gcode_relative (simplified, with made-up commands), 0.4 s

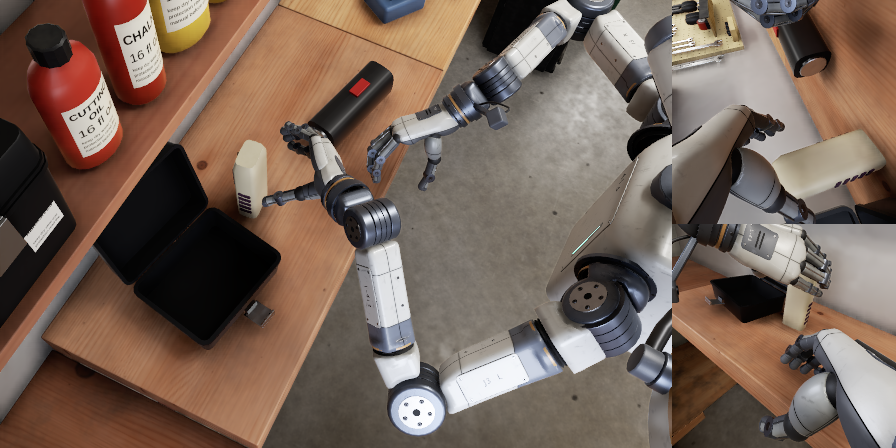R 399 50 77, -10 52 -85, 89 43 16, 67, tips 15 6 124, 21 88 125, 4 88 125, -12 89 122, -27 90 109. L 557 175 134, 84 20 -50, -23 97 0, 96, tips 15 11 123, 21 -102 125, 4 -105 125, -12 -105 122, -28 -101 104. Camera 276 623 981, 17 -43 -89, -86 -50 8

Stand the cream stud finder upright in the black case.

T1 G91 G1 X0.0 Y0.0 Z0.0 A0.0 B0.0 C0.0 S67.0
T2 G91 G1 X32.7 Y8.1 Z-19.6 A0.0 B0.0 C0.5 S82.5
T2 M100 (thumb) 0.2 -5.2 -0.1
T2 M100 (middle) 0.1 6.0 0.0
T2 M100 (ring) 0.1 5.1 0.0
T2 M100 (little) 0.6 7.9 3.4
